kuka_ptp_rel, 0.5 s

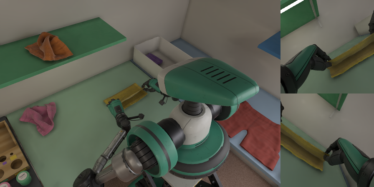R joints 25 73 -56 126 -48 -40 110, 502 -200 53, 68 16 -72, 70 16 69, 0, tips 16 40 123, 17 55 125, 6 45 63, -10 43 56, -22 42 51. L joints 33 45 -67 123 -41 -52 91, 494 33 54, 65 -27 -71, -71 11 -69, 0, tips 16 -37 126, 22 -53 126, 4 -51 125, -13 -47 121, -28 -49 109. Torso joints 213. Base. Camera -160 515 1015, 48 -50 -72, -65 -76 9

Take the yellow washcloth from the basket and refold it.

R: PTP_REL {A1 -3.62, A2 -1.59, A3 -1.05, A4 -2.47, A5 -8.85, A6 -1.57, A7 6.04}
L: PTP_REL {A1 -2.65, A2 -0.42, A3 -2.09, A4 -2.26, A5 -7.15, A6 0.10, A7 4.64}
SET_torso({t1 -0.9})
